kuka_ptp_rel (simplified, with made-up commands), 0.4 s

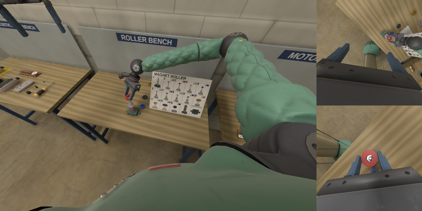R joints 87 37 -103 110 -73 53 -51, 656 23 194, -22 48 -85, 91 42 0, 47. L joints 121 51 -98 110 -67 98 -121, 686 238 590, 0 0 -100, 0 -100 0, 110. Torso joints 843. Base. Head -18 53. Camera 136 -21 733, 57 -19 -80, -31 -95 0

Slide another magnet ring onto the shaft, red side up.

R: PTP_REL {A1 -2.24, A2 -0.56, A3 -0.77, A4 -1.24, A5 -1.71, A6 -1.32, A7 -0.83}
R: GRIP(37.2)
